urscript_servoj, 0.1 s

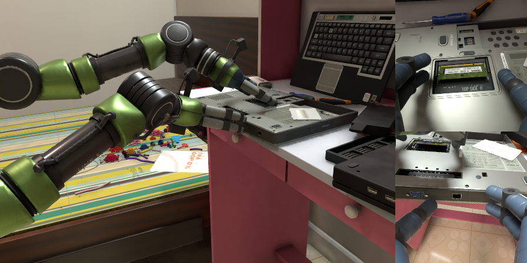R joints -21 32 78 34 -51 63, 806 72 23, 92 9 -37, 16 -98 15, 59, tips 0 -39 146, 12 38 147, -12 38 147. L joints -1 54 51 41 -59 59, 935 154 50, 83 8 -55, 1 -99 -14, 83, tips 0 55 145, 12 -44 147, -12 -47 147. Torso joints 337. Camera 473 -572 258, 36 87 -33, 92 -39 -5
servoj([-0.3680, 0.5630, 1.3695, 0.5920, -0.8857, 1.1056]) # right
rq_move(135) # right
set_thumb([0.000, -0.039, 0.146]) # right
set_index([0.012, 0.038, 0.147]) # right
set_middle([-0.012, 0.038, 0.147]) # right
servoj([-0.0239, 0.9356, 0.8818, 0.7084, -1.0299, 1.0359]) # left
rq_move(87) # left
set_thumb([0.000, 0.055, 0.145]) # left
set_index([0.012, -0.044, 0.147]) # left
set_middle([-0.012, -0.047, 0.147]) # left
set_torso([0.337])

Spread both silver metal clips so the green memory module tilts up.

servoj([-0.3656, 0.5784, 1.3429, 0.6004, -0.8782, 1.0942]) # right
rq_move(134) # right
set_thumb([0.000, -0.040, 0.146]) # right
servoj([-0.0271, 0.8892, 0.9329, 0.7295, -0.9653, 0.9860]) # left
rq_move(100) # left
set_thumb([0.000, 0.048, 0.146]) # left
set_index([0.012, -0.045, 0.147]) # left
set_middle([-0.012, -0.045, 0.146]) # left
